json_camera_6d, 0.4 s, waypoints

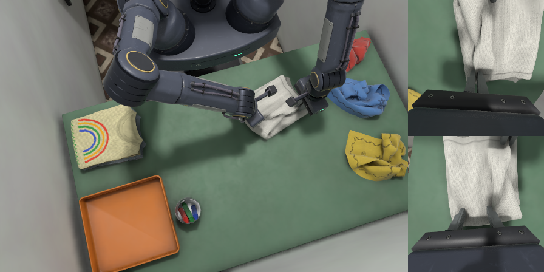R 163 -77 1012, 28 5 96, 56 80 -21, 50. L 326 -99 1003, 0 25 97, -39 -89 23, 4. Base. Camera 984, 0 -25 -97
{"right": {"position": [0.163, -0.077, 1.012], "rotation": [0.778, -0.595, -0.199, 0.560, 0.802, -0.210], "gripper": 0.050}, "left": {"position": [0.326, -0.099, 1.003], "rotation": [-0.923, 0.373, -0.098, -0.386, -0.892, 0.235], "gripper": 0.004}, "base": [0.000, 0.000, 0.000]}

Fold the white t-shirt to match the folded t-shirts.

{"right": {"position": [0.162, -0.077, 1.015], "rotation": [0.779, -0.596, -0.197, 0.560, 0.801, -0.211], "gripper": 0.050}, "left": {"position": [0.344, -0.100, 1.001], "rotation": [-0.883, 0.420, -0.211, -0.462, -0.856, 0.230], "gripper": 0.005}, "base": [0.000, 0.000, 0.000]}
